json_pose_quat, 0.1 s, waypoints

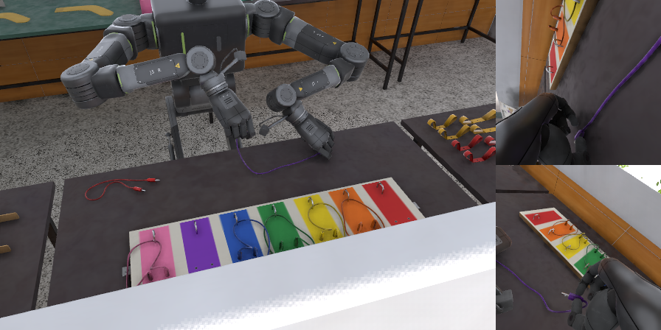R 510 24 145, -6 16 -98, 94 34 0, 0, tips 18 34 106, 19 55 108, 7 44 66, -10 41 59, -21 40 54. L 475 286 4, -15 52 -84, -96 -27 0, 9, tips 17 -30 106, 18 -64 107, 6 -43 73, -10 -40 65, -21 -39 59. Base. Camera 1313 -176 748, -74 19 -65, 27 96 -1
{"right": {"position": [0.510, 0.024, 0.145], "rotation": [0.071, -0.574, -0.814, -0.050], "gripper": 0.000, "thumb": [0.018, 0.034, 0.106], "index": [0.019, 0.055, 0.108], "middle": [0.007, 0.044, 0.066], "ring": [-0.010, 0.041, 0.059], "little": [-0.021, 0.040, 0.054]}, "left": {"position": [0.475, 0.286, 0.004], "rotation": [0.170, -0.764, 0.578, 0.228], "gripper": 0.009, "thumb": [0.017, -0.030, 0.106], "index": [0.018, -0.064, 0.107], "middle": [0.006, -0.043, 0.073], "ring": [-0.010, -0.040, 0.065], "little": [-0.021, -0.039, 0.059]}, "base": [0.000, 0.000, 0.000]}

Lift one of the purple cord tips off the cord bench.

{"right": {"position": [0.509, 0.024, 0.146], "rotation": [0.073, -0.575, -0.813, -0.054], "thumb": [0.018, 0.037, 0.105], "index": [0.020, 0.051, 0.105], "middle": [0.007, 0.044, 0.067], "little": [-0.021, 0.041, 0.054]}, "left": {"position": [0.475, 0.286, 0.000], "rotation": [0.171, -0.764, 0.579, 0.228], "thumb": [0.018, -0.031, 0.105], "index": [0.018, -0.063, 0.107], "middle": [0.007, -0.043, 0.072], "ring": [-0.010, -0.040, 0.064], "little": [-0.021, -0.040, 0.058]}}
